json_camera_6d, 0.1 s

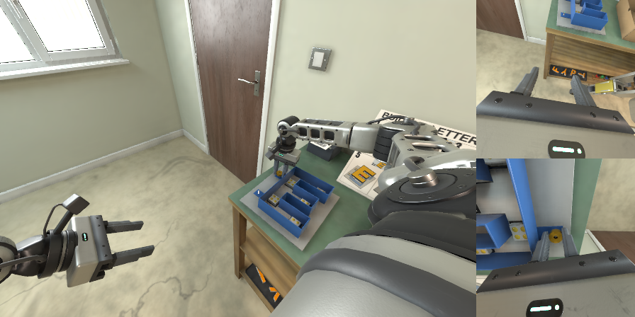R 168 57 715, 0 78 63, -82 -36 44, 24. L -216 178 396, 59 19 78, 64 49 -60, 64. Base. Head -39 39. Camera 526, 0 -78 -63
{"right": {"position": [0.168, 0.057, 0.715], "rotation": [-0.570, 0.515, -0.640, -0.822, -0.357, 0.444], "gripper": 0.024}, "left": {"position": [-0.216, 0.178, 0.396], "rotation": [0.497, -0.851, -0.170, 0.636, 0.490, -0.597], "gripper": 0.064}, "base": [0.000, 0.000, 0.000], "head": [-0.684, 0.683]}

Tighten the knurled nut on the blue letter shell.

{"right": {"position": [0.169, 0.055, 0.715], "rotation": [-0.881, 0.300, -0.365, -0.473, -0.549, 0.689], "gripper": 0.000}, "left": {"position": [-0.216, 0.178, 0.396], "rotation": [0.497, -0.851, -0.170, 0.636, 0.490, -0.596], "gripper": 0.064}, "base": [0.000, 0.000, 0.000], "head": [-0.684, 0.683]}
